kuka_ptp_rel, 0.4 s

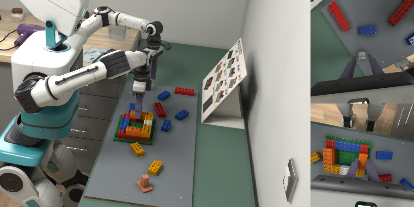R joints 118 -4 -112 87 -59 71 80, 389 77 52, 1 0 -100, -1 100 0, 30. L joints 115 75 -108 107 -82 93 8, 408 396 61, 0 0 -100, -40 -92 0, 48. Torso joints 288. Base. Camera 517 -1508 1024, -3 87 -50, 99 9 9

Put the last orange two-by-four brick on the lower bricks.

R: PTP_REL {A1 0.31, A2 0.24, A3 0.28, A4 0.11, A5 0.19, A6 0.16, A7 0.18}
R: GRIP(20.3)
L: PTP_REL {A1 -1.45, A2 0.18, A3 -0.45, A4 0.43, A5 -0.93, A6 -1.69, A7 0.17}
